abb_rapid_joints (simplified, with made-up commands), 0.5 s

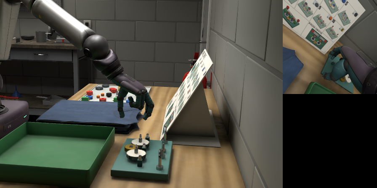R joints 3 23 -13 98 34 27 -42, 598 -82 98, 0 0 -100, 100 4 0, 57, tips 15 10 124, 24 83 126, 6 83 126, -10 41 65, -22 40 58. Torso joints 565. Base. Camera 735 -1097 412, -11 97 -24, 99 12 2
MoveAbsJ [3.3,23.1,-13.0,97.9,33.8,27.1,-42.1], v10, fine, tool0;
g_MoveTo 57.5;
Set_thumb [15.1,10.5,124.4];
Set_index [23.9,83.0,125.7];
Set_middle [6.1,82.9,125.9];
Set_ring [-9.8,40.7,65.0];
Set_little [-21.6,39.7,58.2];
Set_torso [564.7];
Set_base [0.0,0.0,0.0];

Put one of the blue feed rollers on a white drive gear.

MoveAbsJ [-41.8,21.4,-37.3,105.0,11.1,21.7,5.8], v400, fine, tool0;
g_MoveTo 57.3;
Set_thumb [15.2,10.6,124.5];
Set_index [23.9,83.1,125.8];
Set_middle [6.1,82.7,125.9];
Set_ring [-9.8,40.8,65.8];
Set_little [-20.7,38.8,59.7];
Set_base [0.0,-0.1,0.0];
